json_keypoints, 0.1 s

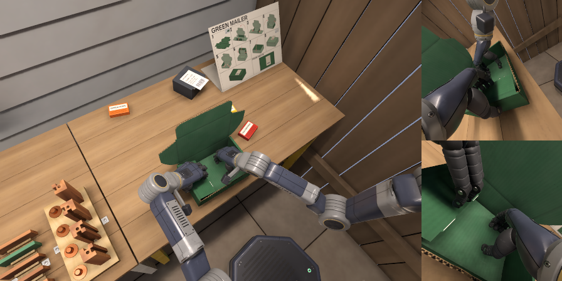R 547 -16 18, 1 0 -100, 100 -8 1, 47, tips 17 16 124, 21 77 126, 4 77 126, -13 78 121, -27 80 109. L 555 124 63, 0 -16 -99, -1 99 -16, 58, tips 15 -10 125, 21 -83 125, 4 -83 125, -12 -83 122, -28 -86 110. Base. Camera 330 335 896, 33 -39 -86, -67 -74 7
{"right": {"points": [546.5, -16.3, 137.5, 514.3, -13.2, 17.3, 580.7, -18.8, 17.8], "thumb": [17.2, 15.6, 124.3], "index": [21.1, 77.2, 125.6], "middle": [3.7, 77.2, 125.5], "ring": [-12.8, 77.8, 121.5], "little": [-27.2, 80.3, 109.3]}, "left": {"points": [555.1, 143.2, 181.5, 554.5, 162.5, 56.9, 555.3, 85.7, 69.2], "thumb": [15.1, -10.5, 124.6], "index": [21.1, -83.3, 125.3], "middle": [4.2, -83.2, 125.2], "ring": [-12.5, -83.0, 121.9], "little": [-27.6, -85.5, 109.6]}, "base": [0.0, 0.0, 0.000]}

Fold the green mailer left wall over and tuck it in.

{"right": {"points": [546.5, -15.9, 133.0, 512.8, -13.3, 13.1, 579.8, -18.9, 13.0], "thumb": [18.0, 15.8, 124.3], "index": [20.5, 77.6, 125.3], "middle": [4.7, 78.2, 125.5], "ring": [-12.8, 77.8, 121.4], "little": [-27.3, 80.4, 109.3]}, "left": {"points": [554.9, 130.5, 170.6, 555.4, 158.2, 49.1, 554.0, 90.9, 52.5], "thumb": [15.1, -18.2, 124.2], "index": [21.1, -79.4, 125.3], "middle": [4.3, -80.9, 125.3], "ring": [-12.5, -78.0, 121.9], "little": [-27.6, -79.7, 109.5]}, "base": [0.2, 0.1, 0.001]}
